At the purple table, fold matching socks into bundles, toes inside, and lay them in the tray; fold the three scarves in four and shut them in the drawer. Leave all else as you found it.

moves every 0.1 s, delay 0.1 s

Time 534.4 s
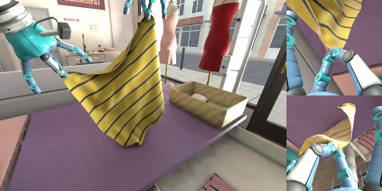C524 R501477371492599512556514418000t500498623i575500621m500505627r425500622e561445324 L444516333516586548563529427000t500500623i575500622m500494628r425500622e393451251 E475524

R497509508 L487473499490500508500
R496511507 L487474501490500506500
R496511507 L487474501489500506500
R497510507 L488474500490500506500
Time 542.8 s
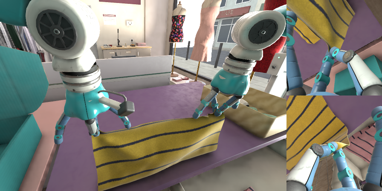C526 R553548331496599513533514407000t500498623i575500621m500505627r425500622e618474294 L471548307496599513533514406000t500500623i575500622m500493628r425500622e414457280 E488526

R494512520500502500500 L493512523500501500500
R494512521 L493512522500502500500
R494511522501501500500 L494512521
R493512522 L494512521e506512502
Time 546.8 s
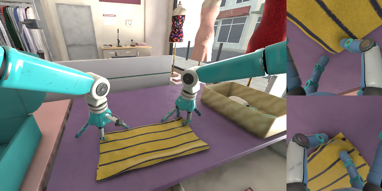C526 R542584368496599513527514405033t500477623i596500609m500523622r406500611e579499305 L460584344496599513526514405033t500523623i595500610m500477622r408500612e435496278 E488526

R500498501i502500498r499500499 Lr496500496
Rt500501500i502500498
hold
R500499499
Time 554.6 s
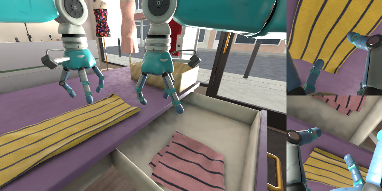C526 R507536330500600500413500450058t500464623i595500610m500535623r405500610e576489310 L453536340500600500413500451058t500536624i596500609m500465623r408500612e412483280 E488526

hold
hold
hold
hold
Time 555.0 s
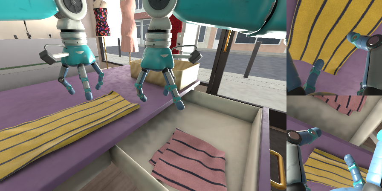C526 R507534330500600500413500450058t500464623i595500610m500535623r405500610e576489311 L453534340500600500413500451058t500536624i596500609m500465623r408500612e412484280 E488526

R483501495 L493501501
R467502490 L487502502
R460502488 L483503502
R461503489 L483503502
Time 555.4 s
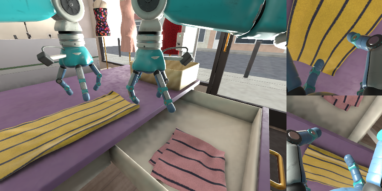C526 R499535328500600500413500450058t500464623i595500610m500535623r405500610e569489311 L451535340500600500413500451058t500536624i596500609m500465623r408500612e411484280 E488526

R462502489 L484502502
R460502488 L484502502
R461502488 L484502502
R462504489501501500500 L484503502
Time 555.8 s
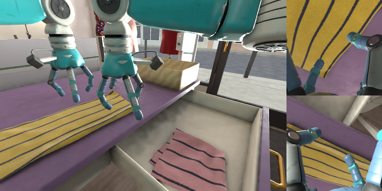C526 R482537324500600500413500450058t500464623i595500610m500535623r405500610e552489309 L443537342500600500413500451058t500536624i596500609m500465623r408500612e407485279 E488526

R465506490 L487505502
R470508491 L490509501
R478513495 L494514500500501501500
R485519498 L498519500
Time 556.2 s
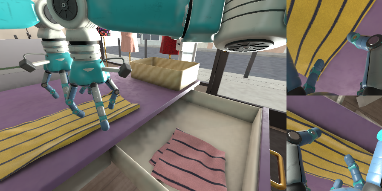C526 R467540320500600500413500451058t500464623i595500610m500535623r405500610e537489304 L438540343501600500413500451058t500536624i596500609m500465623r408500612e405486278 E488526

R489521498 L501521500
R490520498 L501520499
R494511499 L500511499
R498503499
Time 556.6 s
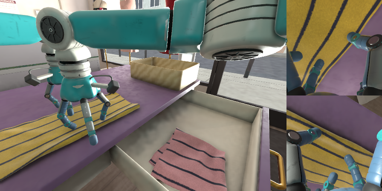C526 R461549319500600500413500451058t500464623i595500610m500535623r405500610e530492300 L437549343500600500413500451058t500536624i596500609m500465623r408500612e407490277 E488526

hold
hold
hold
hold
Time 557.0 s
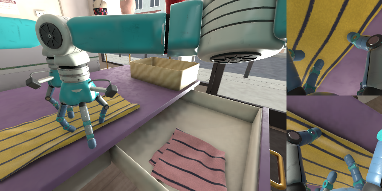C526 R460550319500600500413500451058t500464623i595500610m500535623r405500610e530492299 L437550343500600500413500451058t500536624i596500609m500465623r408500612e407491277 E488526

hold
hold
hold
R500502499 L501502499
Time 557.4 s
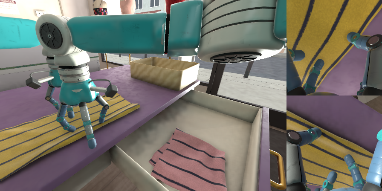C526 R460550319500600500413500451058t500464623i595500610m500535623r405500610e530492299 L437550343500600500413500451058t500536624i596500609m500465623r408500612e407491277 E488526

R500506499 L501506499
R500506499 L500507499
R500504500 L500504499
R500503499 L500502499
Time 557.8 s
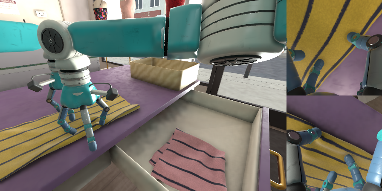C526 R460553319500600500413500451058t500464623i595500610m500535623r405500610e530493299 L437553343500600500413500451058t500536624i596500609m500465623r408500612e408492277 E488526

R500502499 L500502499
R500502499 L500502499
R500502499 L500502499
R500501499
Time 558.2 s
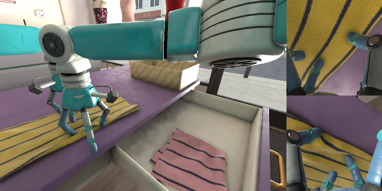C526 R460554319500600500413500451057t500465623i595500610m500535623r405500610e529494298 L437554343500600500413500451058t500536624i596500609m500465623r408500612e408493277 E488526

hold
hold
Rm500502501
hold
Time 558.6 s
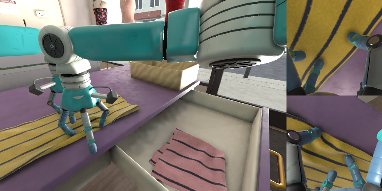C526 R460554319500600501413500451057t500464623i595500610m500534623r405500610e529494298 L437555343500600500413500451058t500536624i596500609m500465623r408500612e408493277 E488526

L500500499
hold
Rm500503501
Lt500500499m500499500
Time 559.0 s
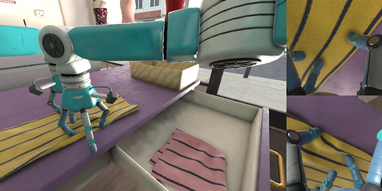C526 R460554319500600501413500451057t500464623i595500610m500535623r405500610e529494298 L437555343500600500413500451058t500536624i596500609m500465623r408500612e408493277 E488526

hold
Rt500500501
R501501500m500504501 L500500499
R501502500 L500501499
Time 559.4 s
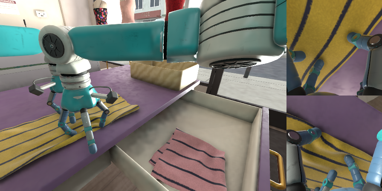C526 R460554319500600500413500451057t500464623i595500610m500535623r405500610e529494299 L437555343500600500413500451058t500536623i596500609m500464623r408500612e408493277 E488526

R501503499 L500502500
Rt500499500 Lm500500501
R500503499499500500500 Lt500498500m500503500
Lt500494499i496500503m500508499r498500498
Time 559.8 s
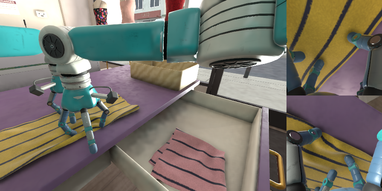C526 R460554319500600501413500451057t500465623i595500610m500535623r405500610e529494299 L437555343500600500413500451058t500536623i596500609m500465622r408500612e408493277 E488526

Rt500499500m500504501 Li495500504r501500501
Li495500504m500505500r502500502
R501503499t500499500 L500502499t500498500i495500504
L500502499i495500504m500500501r500500499
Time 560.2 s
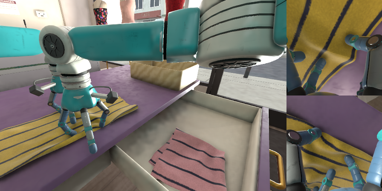C526 R460554319500600500413500451057t500465623i595500610m500535623r405500610e529494299 L437555343500600500413500451047t500531622i592500612m500471622r410500614e408493277 E488526

Lt500500501i497500502m500499501r498500499
Li499500500
Li502500498r499500499
Li504500497r499500499
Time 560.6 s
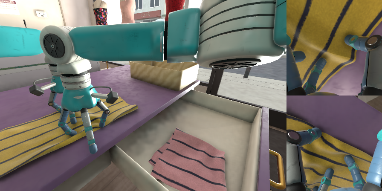C526 R460554319500600500413500451057t500465623i595500610m500535623r405500610e529494299 L437555343500600500413500451047t500531622i588500615m500471622r409500613e408493277 E488526

Rt500506501i501500499m500495501 L500503499t500496500i504500497m500505500
Rt500511500m500489500 Lt500488497i501500500m500516495r501500501
Rt500512500m500488500 Lt500479492i497500502m500528488r505500504
Rt500513500m500488500 Lt500477489i495500504m500530483
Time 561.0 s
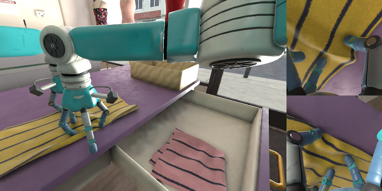C526 R460554319500600500413500451051t500469623i595500610m500533623r405500610e529494299 L437555343500600500413500451039t500527622i591500612m500475621r409500612e409493277 E488526

Rt500505499m500494499 Lt500483492i494500504m500522488r506500504
Rt500511495i500500499m500483493r501500500 Lt500490496i494500504m500512495r505500503
Rt500519489i497500502m500471484r503500503 Li494500504m500510497r505500503
Rt500522488i495500504m500469481r505500504 Lt500490496i494500503m500511495r505500503
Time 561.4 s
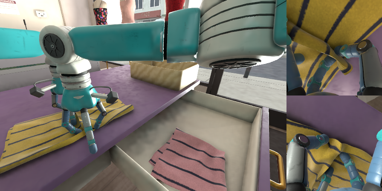C526 R460555319500600500413500451027t500480621i594500611m500521621r405500610e529494298 L437556343500600500413500451000t500509616i586500616m500496612r415500617e409493277 E488526

Rt500514492i495500504m500480487r506500504 Lt500490496i494500503m500510496r505500503
Rt500509496i497500502m500489494r505500504 Lt500493499i495500503m500505500r504500502
Rt500507498i498500501m500491497r506500504 Lt500495500i494500503m500502502
Rt500506499i498500501m500493498r506500504 Lt500497501m500500503r502500501
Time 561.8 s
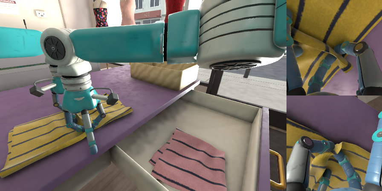C526 R460555319500600500413500451000t500492617i587500616m500505615r412500615e529495298 L437556343500600500413500451000t500510619i580500620m500497615r420500620e409493277 E488526

Rt500504500i496500502m500496500r504500503 Li497500501m500499503r502500501
Rt500503500i495500503m500498501r504500502 Lt500499501i501500499m500498503r500500499
Rt500502501i495500503m500500503r502500501 Lt500500501i505500498m500498502r497500498
Rt500501501i496500502m500501503r500500499 Li507500496m500498502r493500496
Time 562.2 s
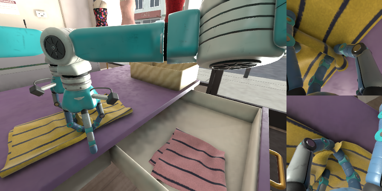C526 R460555319500600500413500451000t500492620i583500618m500505617r417500619e529495298 L437555343500600500413500451001t500508621i577500621m500493620r423500621e409493277 E488526

Rt500500501i499500500m500502502r499500499 Lt500502501i508500495r491500495
Rt500499501i502500498m500502501 Lt500503502i508500495m500498502r491500495
Ri506500497m500502501r497500498 Li508500495r493500495
Rt500498502i508500496m500502502r495500497 Li506500496m500497502r494500496
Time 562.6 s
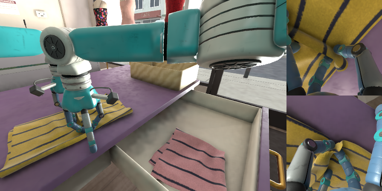C526 R460555319500600500413500451002t500492621i580500620m500508620r418500619e529495298 L437555343500600500413500451002t500508621i585500616m500493621r414500616e409493277 E488526

R500501500i507500495m500502502r493500496 Li504500497r496500497
Rt500497502i505500496m500503502r493500496 Li503500497r496500497
Ri506500495r495500496 Li503500498
Rt500501500m500497499r496500496 Lt500499500m500503499
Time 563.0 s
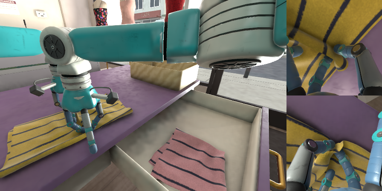C526 R460555319500600500413500451003t500492621i587500616m500508621r411500614e529494299 L437555343500600500413500451002t500508621i591500612m500493621r408500612e409493277 E488526

Rt500509495i505500496m500486492r498500498 Lt500491495i498500501m500513491r502500501
Rt500516489i501500499m500476482r499500499 Lt500484489i496500503m500523482r505500504
Rt500519486i498500502m500473478r501500501 Lt500481486i495500504m500527477r505500504
Ri497500502r502500502 Li494500504r505500504
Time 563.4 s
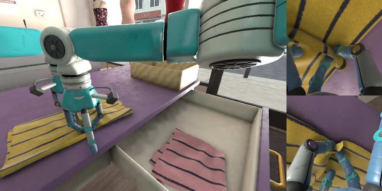C526 R460555319500600500413500451000t500494621i590500614m500507620r411500615e529494298 L437555343500600500413500451000t500507621i591500613m500494621r409500613e409493277 E488526

Ri497500502r502500501 Lm500527478r506500504
Rr502500501 Li494500504r506500504
Ri496500502r502500502 Li494500503r506500503
Ri496500502r505500503 Li494500503r505500503
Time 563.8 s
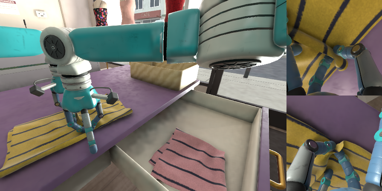C526 R460555319500600500413500451000t500494620i586500617m500507620r414500617e529495298 L437555343500600500413500451000t500507620i585500617m500494620r415500617e409493277 E488526

Ri496500502r504500502 Li494500503r504500502
Ri495500503r501500500 Li495500503r505500502
R500499499i495500503 L499500499i496500502r503500502
R500494499 L499495499r503500501
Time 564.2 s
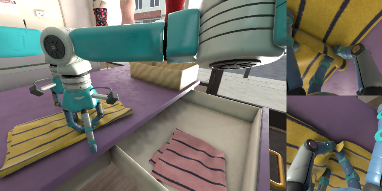C526 R460555319500600500413500451000t500494620i581500619m500507620r420500621e529494298 L437555343500600500413500451000t500507620i578500620m500494620r421500620e409493277 E488526

R501488500i498500501 L499489499r502500501
R501485499 L500484500r501500500
R500484498 L500483499r501500500
R500484499 L500484499
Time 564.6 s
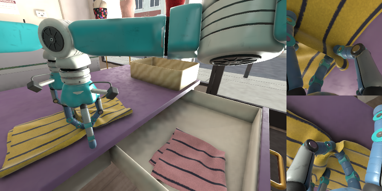C526 R460551319500600500413500451000t500494620i577500621m500507620r420500621e530493299 L437552343500600500413500451000t500507621i576500622m500494620r424500622e408492277 E488526

R500485500 L500484499
R501485499i499500500 L500483500
R501485499 L500484500
R500485499 L500485499
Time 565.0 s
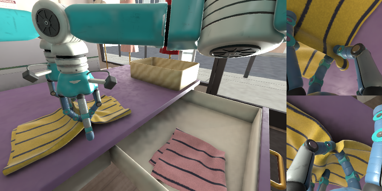C526 R460545319500600500413500451000t500494620i577500621m500507620r420500621e530490301 L437545343500600500413500451000t500507621i576500622m500494620r425500622e406489277 E488526

R500486499i499500500 L500486499
R500491499 L500490499
hold
hold
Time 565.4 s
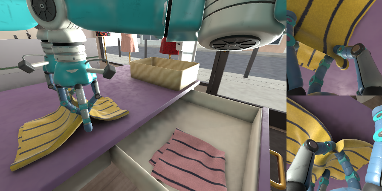C526 R460540319500600500413500451000t500494620i576500622m500507620r420500621e530488301 L437540343500600500413500451000t500507621i576500622m500494620r425500622e405486278 E488526

hold
R501498499
hold
hold
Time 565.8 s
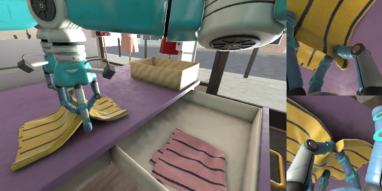C526 R460540319500600500413500451000t500494620i575500622m500507620r420500621e530488301 L437540343500600500413500451000t500507621i576500622m500494620r425500622e405486278 E488526

R500499499
hold
R500497499 L501497499
R501488499e501492503 L501488499
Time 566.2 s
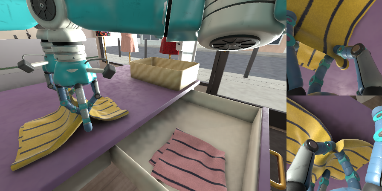C526 R460540319500600500413500451000t500494620i575500622m500507620r420500621e530488301 L437540343500600500413500451000t500507621i576500622m500494620r425500622e405486278 E488526

R501478499 L501478499
R502474499 L501474499
R502474498 L501473499
R501474499 L501473499e498484502
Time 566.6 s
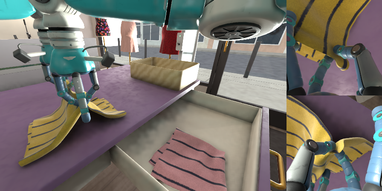C526 R460532319500600500413500451000t500494620i575500622m500507620r420500621e531484303 L437533343500600500413500451000t500507621i576500622m500494620r425500622e405483278 E488526

R501474499 L501474499
R503474499500499500500 L501475499500499500500
R505475501500498500500 L502475499500497500500
R508477503500496500500 L504476499500495500500
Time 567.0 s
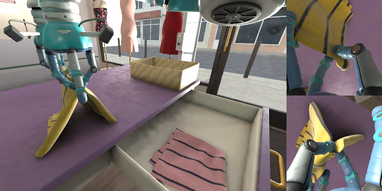C526 R461521319500600500413500451000t500494620i575500622m500507620r420500620e531478304 L438522343500600500413500451000t500507621i576500622m500494620r425500622e404477279 E488526

R510477503500494500500 L505476499500494500500
R511477504500493500500e509483506 L506477499500494500500
R511478505500493500500e511479506 L506478499501493500500
R512482506500491500500e510483506 L506482498501491500500
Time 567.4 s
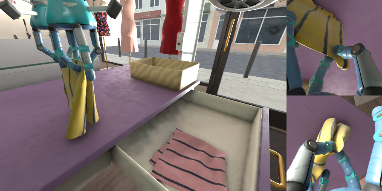C526 R465512321500600500417499444000t500494620i575500622m500507620r420500620e534472306 L440512343500600500417500444000t500507621i576500622m500494620r425500622e406472280 E488526

R512487507500489499500 L507486496500489500500
R513492510500487500500 L509492495500487500500e501494500
R514496511500484500500 L510496494500484500500e499492499
R515498512500483500500 L510498493500483500500e500496500
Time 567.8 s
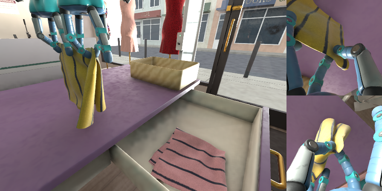C526 R470506325500600500428500431000t500494620i575500622m500507620r420500620e539467308 L443506342500600500428500431000t500507620i576500622m500494620r425500622e407468280 E488526

R514499512500483500500 L510499494500483500500e501499500
R514499512500483500500 L510499494500484500500e502501501
R515499512500483500500 L510499493500483499500
R514498512500484501500 L510498493500483499500e500499500
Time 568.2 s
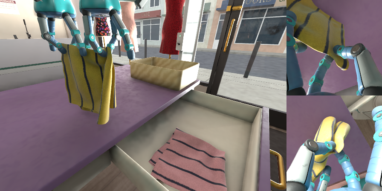C526 R477506330500600500448500414000t500494620i575500622m500507620r420500620e544467310 L447506339499600500448500415000t500507621i576500622m500494620r425500622e407467281 E488526

R514498511500484501500 L510498494500484500500e501493500
R514498511501483500500 L510498494500483500500e501494500
R514499512501483500500 L510499493500483500500e501499500
R514499512500483500500 L510499493500483500500e502504500
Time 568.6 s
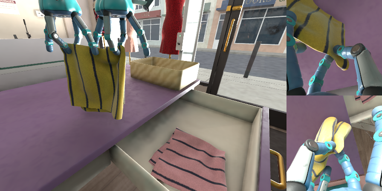C526 R483506336500600500472500404000t500494620i575500622m500507620r420500620e549467312 L451506337500600500472500404000t500507621i576500622m500494620r425500622e408466281 E488526

R513499512500484500500 L510499494500484500500e504504501
R509499510500484500500 L512499493501484500500e503502501
R505499509500483500500 L513499492501483500500e503501501
R503499508500483500500 L513499492500483500500e504498501
